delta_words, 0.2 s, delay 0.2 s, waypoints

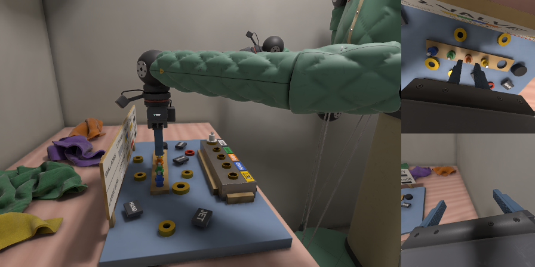R 116 22 1061, -91 37 18, 5 -34 94, 110. L -109 230 571, 0 100 0, -17 0 99, 27. Camera 322, 0 31 95, 100 -1 0

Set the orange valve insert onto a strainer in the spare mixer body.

R left 1 L down 14 tipaway 0
